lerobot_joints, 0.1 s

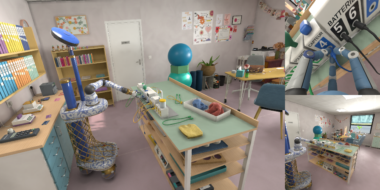R joints -71 90 -71 110 -19 -33 -99, 677 111 907, 87 -10 -48, -49 -31 -82, 9, tips 0 -12 145, 10 6 145, -11 7 145. Torso joints 584. Base. Camera 289 -1734 1660, 20 91 -36, 97 -24 -8
{"j1.pos": -71.0, "j2.pos": 90.5, "j3.pos": -71.0, "j4.pos": 110.1, "j5.pos": -18.6, "j6.pos": -32.8, "j7.pos": -98.9, "grip.pos": 6, "thumb_x.pos": 0.0, "thumb_y.pos": -12.5, "thumb_z.pos": 144.7, "index_x.pos": 10.1, "index_y.pos": 5.9, "index_z.pos": 145.4, "middle_x.pos": -11.2, "middle_y.pos": 6.8, "middle_z.pos": 145.3, "t1.pos": 584.1, "forward.pos": 0.0, "left.pos": 0.0, "turn_left.pos": 0.0}

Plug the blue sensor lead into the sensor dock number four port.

{"j1.pos": -67.3, "j2.pos": 87.8, "j3.pos": -69.2, "j4.pos": 109.9, "j5.pos": -17.7, "j6.pos": -38.4, "j7.pos": -96.9, "grip.pos": 14, "thumb_x.pos": 0.0, "thumb_y.pos": 11.3, "thumb_z.pos": 129.6, "index_x.pos": -19.6, "index_y.pos": -11.3, "index_z.pos": 119.8, "middle_x.pos": 18.7, "middle_y.pos": -11.0, "middle_z.pos": 120.5, "t1.pos": 584.1, "forward.pos": 0.0, "left.pos": 0.0, "turn_left.pos": 0.0}
